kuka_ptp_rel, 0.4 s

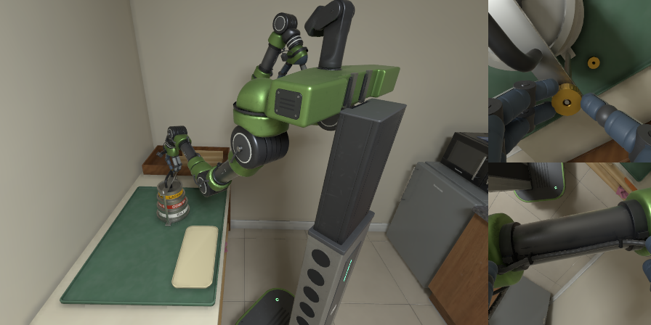R joints -5 80 126 -4 114 3, 276 -198 1513, 0 0 -100, 100 0 0, 126, tips 0 -75 146, 12 74 147, -12 74 147. L joints -9 39 73 -9 -73 -167, 746 137 1046, 0 0 -100, 100 9 0, 20, tips 0 18 145, 12 -18 146, -12 -19 146. Torso joints 699. Base. Camera -289 667 1697, 61 -63 -48, -71 -70 3

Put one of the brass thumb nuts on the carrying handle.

R: PTP_REL {A1 0.13, A2 -0.08, A3 -0.08, A4 0.07, A5 0.12, A6 -0.09}
L: PTP_REL {A1 -3.20, A2 4.63, A3 -8.46, A4 -21.12, A5 -10.97, A6 36.35}
L: GRIP(23.2)
L: SET_thumb({thumb_x 0.0, thumb_y 1.2, thumb_z -0.1})
L: SET_index({index_x 0.0, index_y -1.3, index_z 0.2})
L: SET_middle({middle_x 0.0, middle_y -1.3, middle_z 0.1})
